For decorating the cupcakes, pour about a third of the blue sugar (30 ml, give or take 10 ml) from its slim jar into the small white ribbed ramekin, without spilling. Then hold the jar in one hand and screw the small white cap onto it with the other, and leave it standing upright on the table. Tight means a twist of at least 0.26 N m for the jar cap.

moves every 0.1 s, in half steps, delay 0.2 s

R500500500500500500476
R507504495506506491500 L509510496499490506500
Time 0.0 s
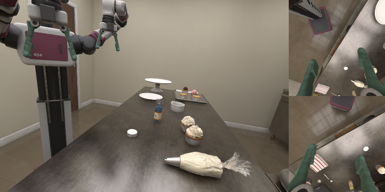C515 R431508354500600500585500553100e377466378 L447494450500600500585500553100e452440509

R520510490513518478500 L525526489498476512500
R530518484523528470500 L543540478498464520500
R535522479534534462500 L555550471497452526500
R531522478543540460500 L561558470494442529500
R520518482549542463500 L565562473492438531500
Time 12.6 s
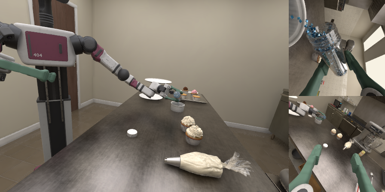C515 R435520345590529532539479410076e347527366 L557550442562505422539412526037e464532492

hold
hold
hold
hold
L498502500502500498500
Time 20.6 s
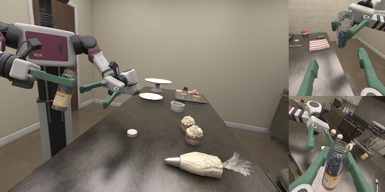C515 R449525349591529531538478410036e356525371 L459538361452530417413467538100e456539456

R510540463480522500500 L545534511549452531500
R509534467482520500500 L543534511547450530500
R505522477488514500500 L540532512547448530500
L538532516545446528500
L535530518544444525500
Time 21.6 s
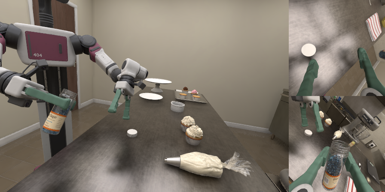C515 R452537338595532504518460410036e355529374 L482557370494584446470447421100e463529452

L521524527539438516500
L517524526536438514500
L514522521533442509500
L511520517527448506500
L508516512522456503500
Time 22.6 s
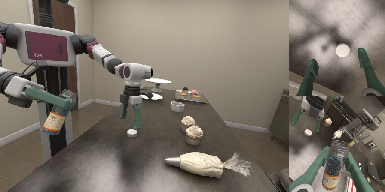C515 R452537337595532504518460410036e355529374 L491569380501600499564499423100e462514434

hold
L500512502
L502526502
L502534502500498500500
L500534502
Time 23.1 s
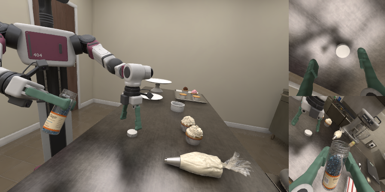C515 R452537338595532505518460410036e355529374 L491570380501600499564498423100e462514434

L500526502
L500516500
L500508500
hold
hold
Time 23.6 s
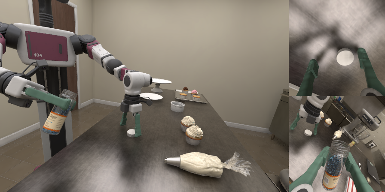C515 R452537338595532505518460410036e355529374 L491578381501600499565499424100e461515433

hold
L498498500500500500460
L498498502502500500460
L497500504502500500460
hold
L498500502500500502460
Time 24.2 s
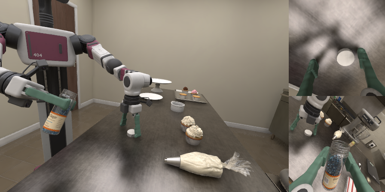C515 R452537338595532505518460410036e355529374 L491578381501600500565499424097e460515433

L497500504502500502460
L500498502500500500460
hold
hold
hold
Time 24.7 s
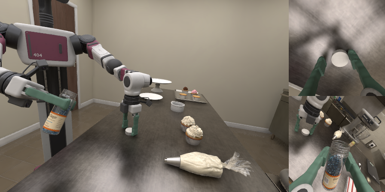C515 R452537338595532505518460410036e355529374 L491578381500600500565500424054e461515433

hold
L496474499499494504500
L493444492498484508494
L481426474493474513500
L467420454490468516500
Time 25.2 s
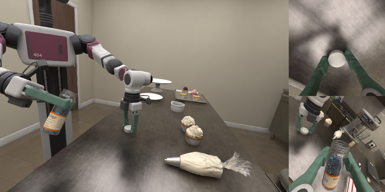C515 R452537337595532505518460410036e355529374 L490574381498600499568500426041e461515434

L457418442488466516500
L448418434487466516500
L447418432486464518500
L448418434488464518500
L450416436486464518500
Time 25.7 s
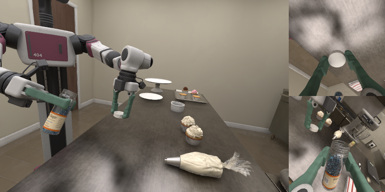C515 R452537337595532505518460410036e355529374 L480552366486598486587505451041e461505428

L452414437486464518500
L452414437486466518500
L450416438484466517500
L447432442486468518500
L446450448490474518500
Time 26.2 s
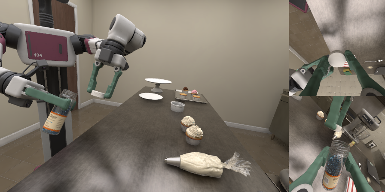C515 R452537338595532504518460410036e355529374 L466528348478592467597517481041e456493420

L453472460493480515500
L461490471498486512500
L479498485
hold
hold
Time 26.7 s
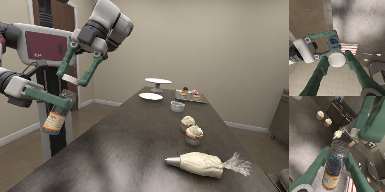C515 R452537337595532504518460410036e355529374 L453519337473586457596529500041e450488415

hold
hold
L497508516
L494518527
L494522529500500502500
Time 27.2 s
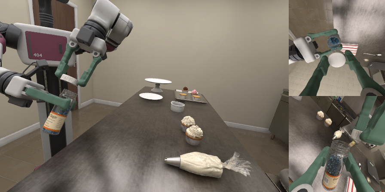C515 R452537338595532505518460410036e355529374 L453519337473586457596529499041e450488415

L495520525500500502500
L495516515
L494512507
L494510501
L496506497
